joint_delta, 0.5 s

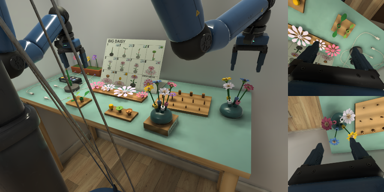R joints 26 22 87 2 -104 -30, 528 -431 209, 8 -1 -100, -6 100 -1, 76. L joints 17 -16 131 0 -110 0, 330 292 211, 10 3 -99, -29 96 0, 94. Torso joints 825. Base. Camera -201 -403 455, 75 45 -48, 48 -87 -7

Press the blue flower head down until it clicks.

R493398648491582672518 B500500500
